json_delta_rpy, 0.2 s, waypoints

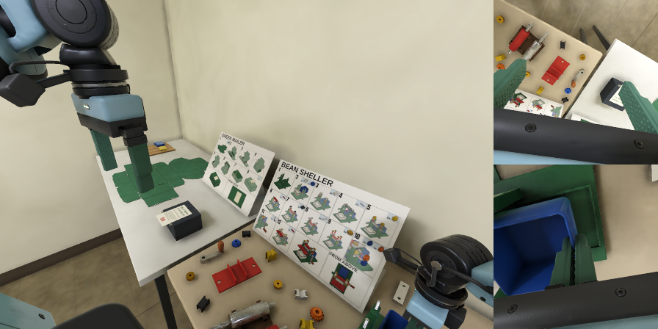R 581 -77 882, -1 0 -100, 97 -26 -1, 2. L 291 391 1231, 0 0 -100, 0 100 0, 110. Base. Head 37 25. Camera 171 55 1382, 73 55 -42, 60 -80 0

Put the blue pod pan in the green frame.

{"right": {"position": {"x": 3.6, "y": -0.7, "z": 0.4}, "rotation": {"roll": 0.1, "pitch": 0.0, "yaw": 0.0}, "grip": 0.00}, "left": {"position": {"x": 0.0, "y": 0.1, "z": -0.2}}, "base": {"forward": -0.2, "left": 0.1, "turn_left": 0.0}}
